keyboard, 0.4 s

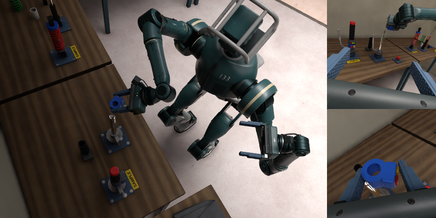R -86 950 517, -87 50 3, 4 0 100, 60. L 387 924 380, -99 7 13, 13 0 99, 110. Base. Camera 1227, 9 88 46, 99 -10 0

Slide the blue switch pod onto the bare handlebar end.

R> a9 f8 s28 x10
